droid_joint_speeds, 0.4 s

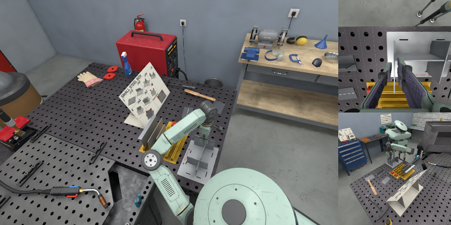R joints 4 112 67 96 65 109 52, 477 -380 104, 0 0 -100, -33 94 0, 14. Torso joints 603. Base. Camera 157 178 1001, 50 -47 -72, -73 -68 -7

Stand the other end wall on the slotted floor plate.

[-0.13, 0.17, -0.04, -0.29, -0.10, 0.14, -0.25, 0.88, 0.000, 0.000, 0.000, 0.000]
